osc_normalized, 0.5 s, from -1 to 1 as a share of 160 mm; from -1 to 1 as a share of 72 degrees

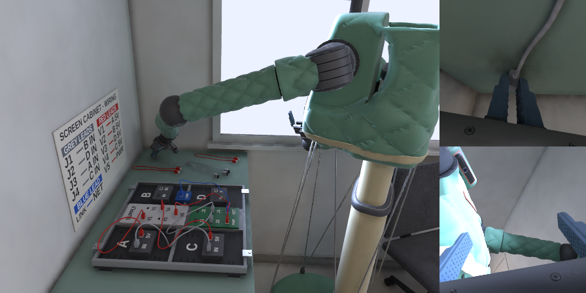R 244 -191 1178, 20 47 86, 98 -15 -14, 110. L 985 44 885, 62 -5 -78, 8 100 0, 11. Base. Camera -108 1272 1664, 44 -80 -41, -88 -48 1

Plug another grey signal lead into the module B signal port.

[0.003, 0.000, -0.001, 0.000, 0.000, 0.000, -1.00, 0.002, -0.002, -0.005, -0.001, -0.003, 0.000, 0.53, 0.000, 0.000, 0.000]
